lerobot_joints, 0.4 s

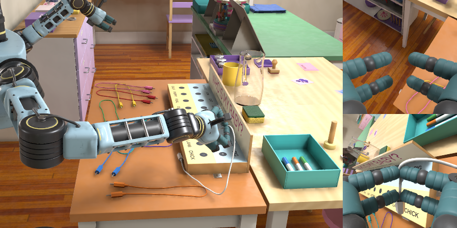R joints 108 98 -112 99 -49 26 -86, 558 -458 168, 87 33 -37, -7 -67 -74, 0, tips 19 -7 108, 19 7 108, -19 8 108, -19 -9 108. L joints 40 62 -7 98 51 -80 110, 592 480 238, 75 15 -64, 20 -98 0, 18, tips 19 17 109, 19 -17 109, -19 -17 109, -19 17 109. Torso joints 559. Base. Camera -73 -1308 696, 44 80 -42, 88 -47 2
{"right_j1.pos": 108.0, "right_j2.pos": 98.2, "right_j3.pos": -112.1, "right_j4.pos": 99.1, "right_j5.pos": -48.6, "right_j6.pos": 26.0, "right_j7.pos": -85.8, "right_grip.pos": 0, "right_thumb_x.pos": 18.6, "right_thumb_y.pos": -6.6, "right_thumb_z.pos": 108.4, "right_index_x.pos": 18.6, "right_index_y.pos": 7.4, "right_index_z.pos": 108.3, "right_middle_x.pos": -18.6, "right_middle_y.pos": 7.8, "right_middle_z.pos": 108.4, "right_ring_x.pos": -18.6, "right_ring_y.pos": -8.5, "right_ring_z.pos": 108.4, "left_j1.pos": 40.0, "left_j2.pos": 62.2, "left_j3.pos": -7.0, "left_j4.pos": 98.2, "left_j5.pos": 51.0, "left_j6.pos": -80.0, "left_j7.pos": 109.8, "left_grip.pos": 16, "left_thumb_x.pos": 18.6, "left_thumb_y.pos": 17.4, "left_thumb_z.pos": 109.1, "left_index_x.pos": 18.6, "left_index_y.pos": -17.1, "left_index_z.pos": 109.1, "left_middle_x.pos": -18.6, "left_middle_y.pos": -17.1, "left_middle_z.pos": 109.1, "left_ring_x.pos": -18.6, "left_ring_y.pos": 17.1, "left_ring_z.pos": 109.1, "t1.pos": 559.5, "forward.pos": 0.0, "left.pos": 0.0, "turn_left.pos": 0.0}

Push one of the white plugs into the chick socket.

{"right_j1.pos": 99.6, "right_j2.pos": 97.9, "right_j3.pos": -117.5, "right_j4.pos": 117.2, "right_j5.pos": -43.5, "right_j6.pos": -17.4, "right_j7.pos": -112.9, "right_grip.pos": 0, "right_thumb_x.pos": 18.6, "right_thumb_y.pos": -0.9, "right_thumb_z.pos": 103.8, "right_index_x.pos": 18.6, "right_index_y.pos": -2.1, "right_index_z.pos": 101.6, "right_middle_x.pos": -18.6, "right_middle_y.pos": -0.9, "right_middle_z.pos": 101.7, "right_ring_x.pos": -18.6, "right_ring_y.pos": 0.1, "right_ring_z.pos": 101.8, "left_j1.pos": 39.6, "left_j2.pos": 62.2, "left_j3.pos": -6.9, "left_j4.pos": 98.2, "left_j5.pos": 51.0, "left_j6.pos": -79.8, "left_j7.pos": 109.8, "left_grip.pos": 16, "left_thumb_x.pos": 18.6, "left_thumb_y.pos": 17.2, "left_thumb_z.pos": 109.1, "left_index_x.pos": 18.6, "left_index_y.pos": -17.4, "left_index_z.pos": 109.2, "left_middle_x.pos": -18.6, "left_middle_y.pos": -17.4, "left_middle_z.pos": 109.2, "left_ring_x.pos": -18.6, "left_ring_y.pos": 17.4, "left_ring_z.pos": 109.2, "t1.pos": 561.0, "forward.pos": 0.0, "left.pos": 0.0, "turn_left.pos": 0.0}
